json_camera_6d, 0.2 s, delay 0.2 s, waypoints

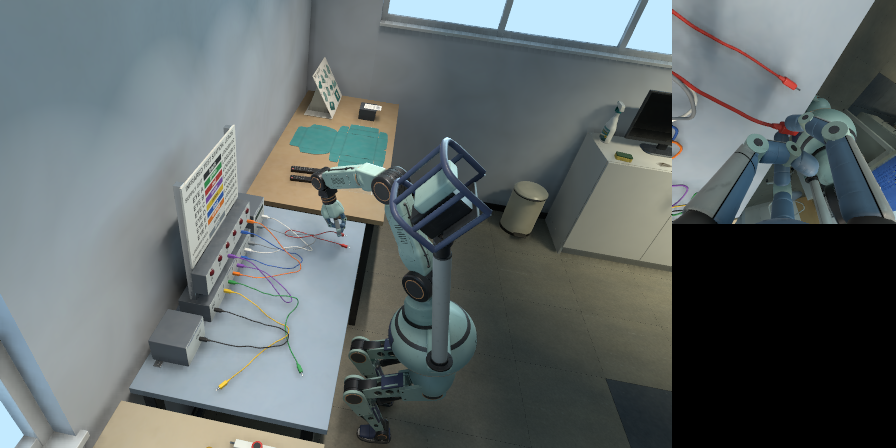R 12 35 1826, 25 84 48, 93 -6 -38, 18, tips 0 27 106, 12 3 144, -11 3 144. Base. Camera 1236, 10 -79 -61
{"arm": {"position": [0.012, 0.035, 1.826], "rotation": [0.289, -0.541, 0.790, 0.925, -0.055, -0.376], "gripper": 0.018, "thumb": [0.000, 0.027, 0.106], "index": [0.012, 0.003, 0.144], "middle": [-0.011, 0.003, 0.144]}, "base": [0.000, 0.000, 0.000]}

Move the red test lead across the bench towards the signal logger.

{"arm": {"position": [0.006, -0.033, 1.783], "rotation": [0.021, -0.590, 0.807, 0.990, -0.102, -0.100], "gripper": 0.003, "thumb": [0.000, 0.027, 0.107], "index": [-0.001, 0.001, 0.139], "middle": [0.001, 0.001, 0.138]}, "base": [0.000, 0.000, -0.001]}
